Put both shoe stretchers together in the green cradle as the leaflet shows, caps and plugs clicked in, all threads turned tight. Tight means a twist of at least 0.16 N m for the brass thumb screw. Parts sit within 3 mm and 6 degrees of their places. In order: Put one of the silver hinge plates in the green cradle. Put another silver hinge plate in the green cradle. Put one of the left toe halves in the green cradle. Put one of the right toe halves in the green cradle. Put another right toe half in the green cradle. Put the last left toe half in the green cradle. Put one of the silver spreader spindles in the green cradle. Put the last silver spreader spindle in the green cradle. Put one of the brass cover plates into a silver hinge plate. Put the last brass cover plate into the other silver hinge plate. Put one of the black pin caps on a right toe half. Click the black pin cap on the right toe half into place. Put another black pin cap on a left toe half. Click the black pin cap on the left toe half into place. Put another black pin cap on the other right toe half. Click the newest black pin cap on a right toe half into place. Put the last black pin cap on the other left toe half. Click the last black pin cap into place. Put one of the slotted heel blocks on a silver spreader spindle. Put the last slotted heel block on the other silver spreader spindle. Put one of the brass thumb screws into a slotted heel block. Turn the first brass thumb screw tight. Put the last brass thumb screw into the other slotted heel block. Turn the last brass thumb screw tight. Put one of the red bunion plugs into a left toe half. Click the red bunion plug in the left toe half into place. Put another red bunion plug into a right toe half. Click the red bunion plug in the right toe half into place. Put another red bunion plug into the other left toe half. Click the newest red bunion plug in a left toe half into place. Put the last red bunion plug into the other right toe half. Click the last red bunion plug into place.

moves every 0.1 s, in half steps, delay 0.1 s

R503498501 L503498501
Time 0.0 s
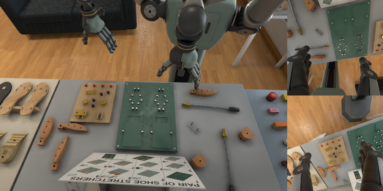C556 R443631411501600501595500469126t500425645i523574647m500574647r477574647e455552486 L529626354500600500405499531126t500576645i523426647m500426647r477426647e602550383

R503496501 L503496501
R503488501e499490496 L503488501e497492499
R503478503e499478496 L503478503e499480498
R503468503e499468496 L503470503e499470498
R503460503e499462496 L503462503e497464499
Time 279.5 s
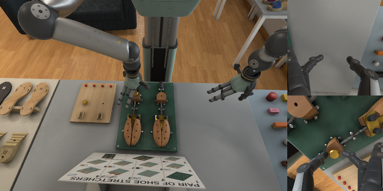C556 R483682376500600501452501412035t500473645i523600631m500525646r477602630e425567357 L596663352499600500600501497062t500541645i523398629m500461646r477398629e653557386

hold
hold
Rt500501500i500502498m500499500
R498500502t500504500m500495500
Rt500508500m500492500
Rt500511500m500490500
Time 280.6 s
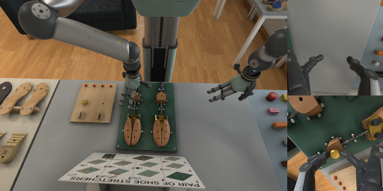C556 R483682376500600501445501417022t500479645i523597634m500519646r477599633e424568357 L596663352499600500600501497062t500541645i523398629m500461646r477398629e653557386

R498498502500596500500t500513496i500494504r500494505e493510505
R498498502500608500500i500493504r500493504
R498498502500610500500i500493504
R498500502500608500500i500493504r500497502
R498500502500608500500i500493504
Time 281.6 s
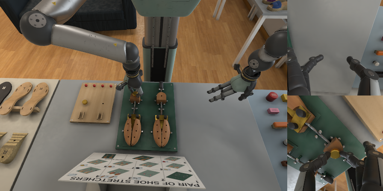C556 R483682376501600501445500584022t500479645i523579645m500519646r477587642e418578362 L596663352499600500600501497062t500541645i523398629m500461646r477398629e653557386

R498498502500612502500
R498498502500610500500
R498500502500610500500
R498500502500608500500
R498498502500608500500e497510506
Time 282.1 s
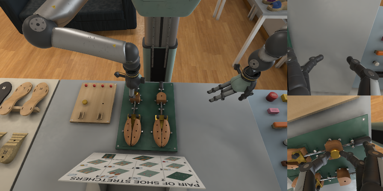C556 R483682376500600501545499589022t500479645i523579645m500519646r477587642e416582364 L596663352499600500600501497062t500541645i523398629m500461646r477398629e653558386

R498498502500608500500
R498500502500608500500e502498500
R498500500500610500500e505488493
R498498500500610500500
R498498502500608500500
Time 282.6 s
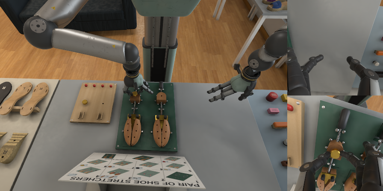C556 R483682376500600501600500506022t500479645i523579645m500519646r477587641e416582365 L596663352499600500600501497062t500541645i523398629m500461646r477398629e653558386

R499498504500608500500e498504502
R498498502500608500500e507488493
R498498502500604500500
R498498502500584500500e500502502
R498500502500558500500
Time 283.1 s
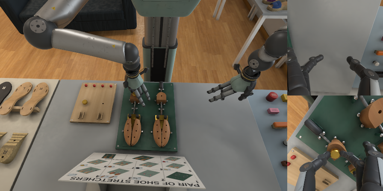C556 R483682376501600501559501419022t500479645i523579645m500519646r477587641e416583365 L596663352499600500600501497062t500541645i523398629m500461646r477398629e653557386

R498498502500532500500
hold
hold
R498498502500500500500t500509497m500485495r500501499
Rt500503499m500495499r500501500
Rt500499500m500501500
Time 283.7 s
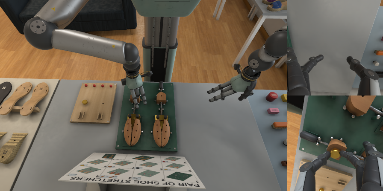C556 R483682376500600501541501409023t500479645i523579645m500520647r477586642e416583365 L596663352499600500600501497062t500541645i523398629m500461646r477398629e653557386

R498498502500498500500r500501499
R498500502500484500500t500499500
R498500502500462500500t500499500m500500499r500499501
R498498500500430500500t500497500m500502500r500498502
R500498500500400500500t500494500i500508496m500505500r500505497e507486491
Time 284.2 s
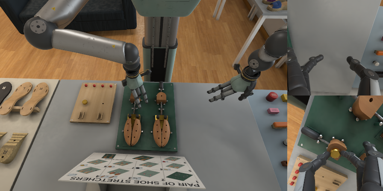C556 R483682376500600501566501425027t500477645i523579645m500522646r477586642e416582365 L596663352499600500600501497062t500541645i523398629m500461646r477398629e653557386

R500500502500386500500t500495500i500514492r500509494
R499500504500384500500t500497500i500517489m500503500r500511492e507480489
R498498502500388498500i500515489r500506495
R498498502500386498500i500511492r500504497
R498500502500386500500i500507494r500504496e509484491
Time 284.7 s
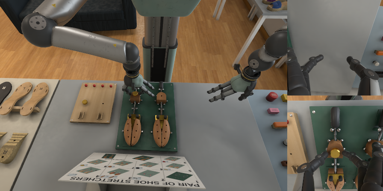C556 R483682376500600501597499523036t500473645i523599632m500526647r477593637e418578362 L596663352499600500600501497062t500541645i523398629m500461646r477398629e653557386

R500498502500386500500
R498498502498384500500e509482491
R498498502500384500500r500505496
R498500502500386500500e511480491
R498500500500386500500i500501500r500504497
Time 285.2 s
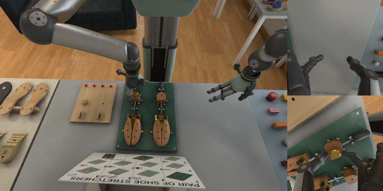C556 R483682376500600501525499597036t500473645i523602629m500526647r477596635e421573360 L596663352499600500600501497062t500541645i523398629m500461646r477398629e653557386

R498498502500386500500r500504497
R498498502500384498500r500504497e513476492
R500500502500384498500r500504496e505486495
R500498502500388500500r500504496e498506502
R498498502500386500500
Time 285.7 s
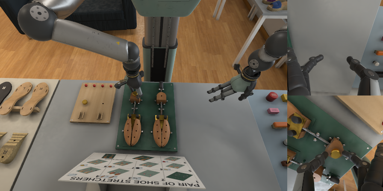C556 R483682376500600501426499567036t500473645i523603629m500526647r477601631e423570358 L596663352499600500600501497062t500541645i523398629m500461646r477398629e653557386

R498500502500384500500
R498500502500386500500e494504501
R498498502500390498500
R498500502500414498500
R498500502498440500500
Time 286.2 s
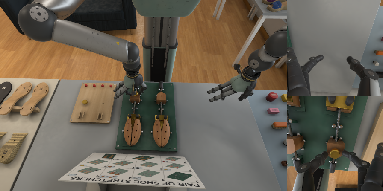C556 R483682376500600502404501474036t500473645i523603629m500526647r477603629e423569358 L596663352499600500600501497062t500541645i523398629m500461646r477398629e653557386

R498498502498468500500
R498498502500490500500
hold
hold
hold
hold
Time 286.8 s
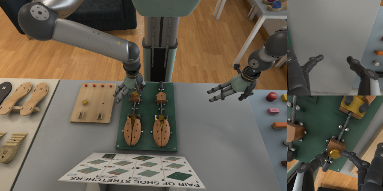C556 R483682376500600501408501460036t500473645i523603629m500526647r477603629e424569358 L596663352499600500600501497062t500541645i523398629m500461646r477398629e653557386

hold
Rt500504500m500497500
R498500502t500507500m500493500
Rt500510500m500490500
Rt500503499m500497499r500500501
Rt500510496i500497503m500486494r500497503
R498500502500504500500t500519491i500494505m500472486r500494505
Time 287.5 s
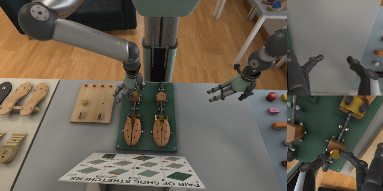C556 R483682376500600501408501460024t500478645i523602629m500520646r477603629e424569358 L596663352499600500600501497062t500541645i523398629m500461646r477398629e653557386

R498500502500522500500t500526488i500494505m500463480r500492507
R498498502500546500500i500494505m500464481r500493506
R498498502500574500500i500494505m500464480r500495504
R498498502500596500500i500494505r500496503
R498498502500604500500i500494504r500497502e491514507
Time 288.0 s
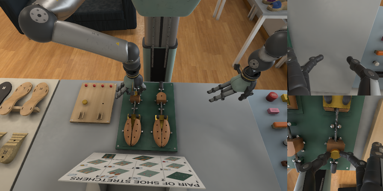C556 R483682376500600501401500512021t500480644i523593637m500519645r477592638e422572359 L596663352499600500600501497062t500541645i523398629m500461646r477398629e653557386

R498498502500606500500
R498498502500606500500i500497502r500498501
R498498502500608500500i500495503r500498501e495514509
R499500504500608500500r500497502
R498498502498608500500i500497502r500496502
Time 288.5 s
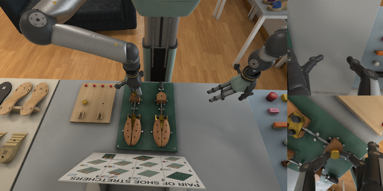C556 R483682376501600501458499591021t500480644i523586642m500519645r477588640e419576361 L596663352499600500600501497062t500541645i523398629m500461646r477398629e653557386

R498498502500608500500i500498501
R500498502500606500500e497512504
R500500502500606500500r500497502
R498498502500606500500i500498501r500496502
R496498502500608500500
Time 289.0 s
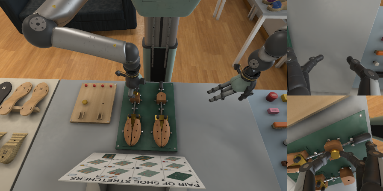C556 R483682376501600501554499584021t500480644i523584643m500519645r477583643e417581364 L596663352499600500600501497062t500541645i523398629m500461646r477398629e653558386

R498498502500608500500i500498501r500499500e497510506
R498498500500606502500r500499500
R498500502500600502500r500498501
R498500502500584500500e498500500
R498498500500560500500e505482491
